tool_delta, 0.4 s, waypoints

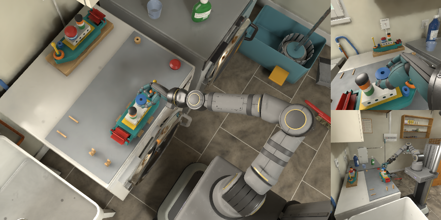R -34 1135 411, -76 57 -31, -38 1 93, 22, tips 13 14 104, 12 61 105, 6 38 52. Base. Camera 1264, 4 95 31, 100 -5 0

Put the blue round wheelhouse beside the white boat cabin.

R491500507500500500485t500510498i501490498m500500500
